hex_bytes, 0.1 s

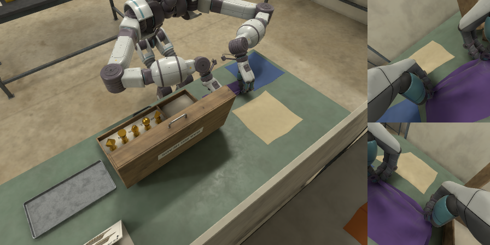R 151 1030 915, 0 100 -1, 65 -1 -76, 0, tips 22 49 152, 31 66 155, 6 63 153. L 310 1031 1028, 0 100 0, -53 0 85, 0, tips 23 -50 152, 31 -69 154, 6 -66 153. Base. Camera 1056, -3 79 61, 100 4 0

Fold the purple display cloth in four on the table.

800800800800800800FFF7EF7A18287FF85681D7FB83880F8007EE800800800800FFF7F68588297F77B081C7F57CC812800800800
